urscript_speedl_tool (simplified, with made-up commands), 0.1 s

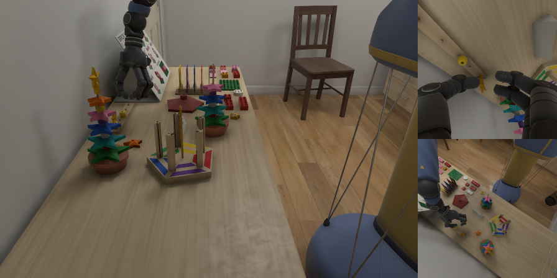R -270 411 1018, -7 91 -41, 82 -18 -55, 27, tips 0 -26 158, 15 24 160, -15 24 160. Camera 1245, 0 49 87, 100 0 0

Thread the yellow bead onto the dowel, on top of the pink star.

speedl(in_tool([0.000, -0.146, 0.046, -0.09, -0.11, -0.04]), a=5)
rq_move(210)
set_thumb([0.000, 0.000, 0.000])
set_index([0.000, 0.002, 0.011])
set_middle([0.000, 0.012, 0.001])
